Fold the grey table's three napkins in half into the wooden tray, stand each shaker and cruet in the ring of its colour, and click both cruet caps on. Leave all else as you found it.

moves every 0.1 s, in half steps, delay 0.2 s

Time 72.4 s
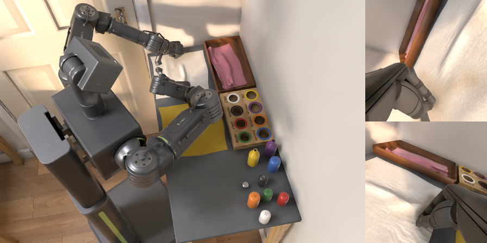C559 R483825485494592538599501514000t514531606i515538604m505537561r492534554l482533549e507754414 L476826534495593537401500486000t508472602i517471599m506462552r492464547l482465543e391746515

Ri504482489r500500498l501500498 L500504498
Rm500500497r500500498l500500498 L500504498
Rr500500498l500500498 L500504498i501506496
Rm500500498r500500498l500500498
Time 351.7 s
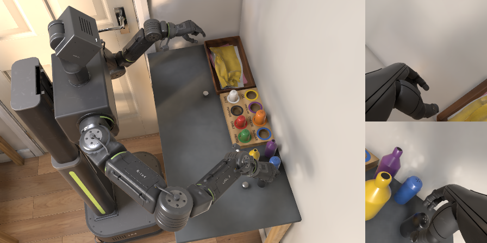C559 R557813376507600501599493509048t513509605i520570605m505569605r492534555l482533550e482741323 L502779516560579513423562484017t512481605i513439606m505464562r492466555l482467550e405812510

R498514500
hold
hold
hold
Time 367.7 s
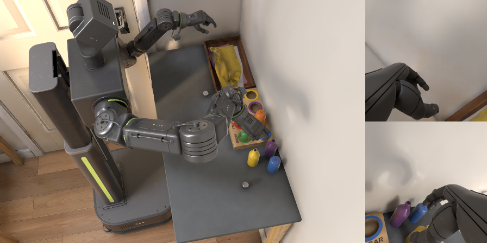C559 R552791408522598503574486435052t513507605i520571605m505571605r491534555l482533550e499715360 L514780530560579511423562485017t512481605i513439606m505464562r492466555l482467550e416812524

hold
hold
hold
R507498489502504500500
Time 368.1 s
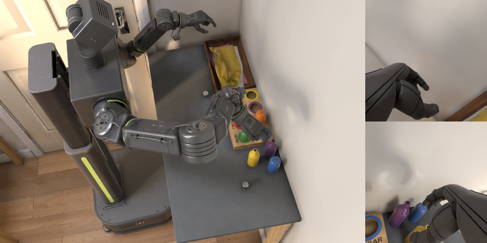C559 R552791407522597504574486435052t513507605i520571605m505571605r491534555l482533550e499715360 L514779530560579512423562485017t512481605i513439606m505464562r492466555l482467550e416812524

R518500477502508498500
R529502468502510498500
R533502462502512498500
R535504459504514498500
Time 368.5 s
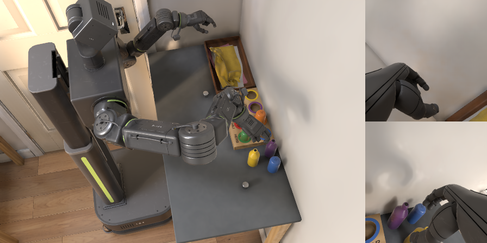C559 R554791406522597504573486433052t513507605i520571605m505571605r491534555l482533550e499715359 L513779530561579512423562485017t512481605i513439606m505464562r492466555l482467550e416812524

R537506459504514498500
R538510457504514498500e502514494
R540514457504516498500e504514498
R537522459504516498500
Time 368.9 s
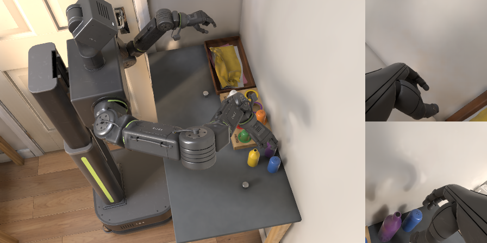C559 R560792399523597504568487428052t513507605i520571605m505571605r491534555l482533550e499717357 L514779529561579512423562486017t512481605i513439606m505464562r492466555l482467550e416812524

R535530463504514498500
R528536470502512500500
R522538476502510500500
R515538483
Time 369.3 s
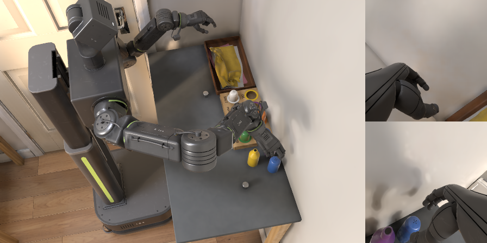C559 R566796393524597504561488422052t513507605i520571605m505571605r491534555l482533550e500720356 L514779529560579512423562485017t512481605i513439606m505464562r492466555l482467550e416812524

R511534487502506500500
R507524492
hold
hold
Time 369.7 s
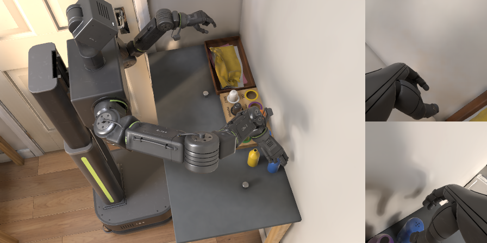C559 R569802390523597504558490419052t513507605i520571605m505571605r491534555l482533550e501724357 L514779529561579512423562486017t512481605i513439606m505464562r492466555l482467550e416812524

hold
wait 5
R498506500500500498500
R498514500
R498522500
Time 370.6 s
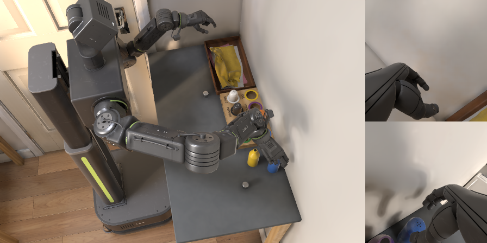C559 R570803390523597504558490419052t513507605i520571605m505571605r491534555l482533550e502725357 L514779529561579512423562485017t512481605i513439606m505464562r492466555l482467550e416812524

R500526498
R500526500
R498526500e506528500
R496526500
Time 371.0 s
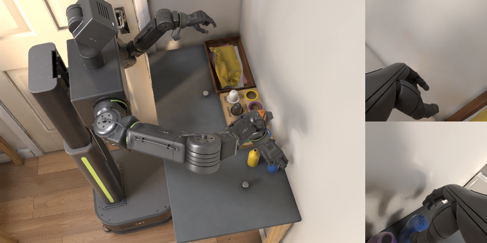C559 R570806389524597504557489419052t513507605i520571605m505571605r491534555l482533550e502727358 L514779529560579512423562485017t512481605i513439606m505464562r492466555l482467550e416812524

R496526500
R498526498
R498522500
R498516500
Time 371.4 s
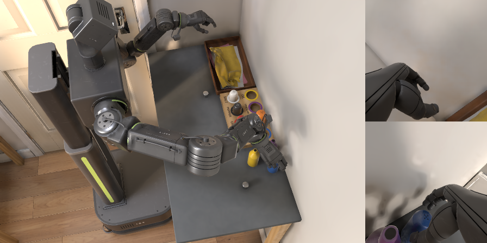C559 R570811390524597504558489419052t513507605i520571605m505571605r491534555l482533550e503731358 L514779529561579512423562486017t512481605i513439606m505464562r492466555l482467550e416812524

hold
hold
hold
hold
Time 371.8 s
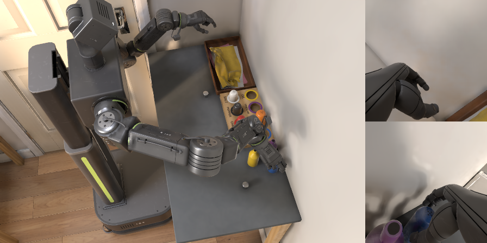C559 R570813390524597504557489419052t513507605i520571605m505571605r491534555l482533550e504733358 L514779529561579512423562485017t512481605i513439606m505464562r492466555l482467550e416812524

Rt500505500i500495500m500495500
hold
Ri500495500m500495500
Rt500504500i500495500m500494500
Rt500504500i500495500m500495500
Rt500499500i500495500m500494500
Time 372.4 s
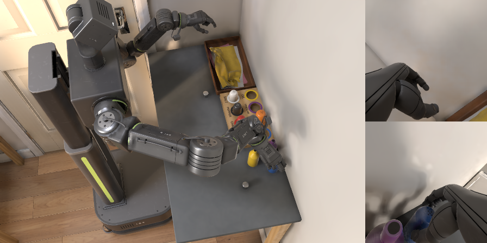C559 R570814390524597504558489419044t513511605i520567605m505567606r491534555l482533550e504733358 L514779529561579512423562485017t512481605i513439606m505464562r492466555l482467550e416812524

Ri500495500m500494500
Ri500495500m500499500
Ri500495500
Ri500495500
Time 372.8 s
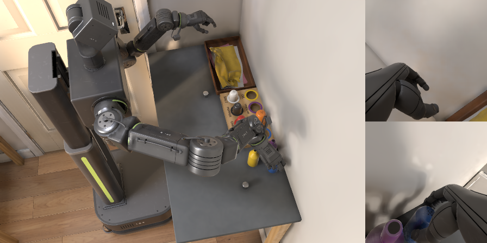C559 R570813390524597504558489419038t513511605i520561605m505561606r491534555l482533550e504733358 L514779529561579512423562485017t512481605i513439606m505464562r492466555l482467550e416812524

Rt500504500i500499500m500497499
Rt500509499i500498499m500494498r500500499l500500499
Rt500510499r500500497l500500498
Ri499497499
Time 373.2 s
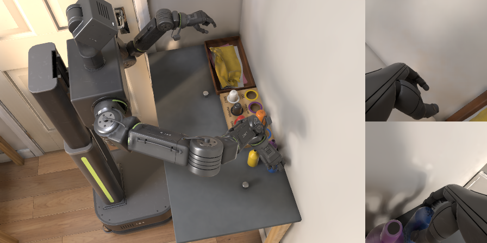C559 R570813390524597504558489419037t513509605i520557606m505561606r491534555l482533550e504733358 L514779529561579512423562486017t512481605i513439606m505464562r492466555l482467550e416812524

Rt500510499i499495499m500495499l501500498
Rt501512499m500494499r500500498l501500498
Rr500500498
Rr500500498l500500498
Rm499494498r500500498l500500498
hold
Rr500501498l500501498
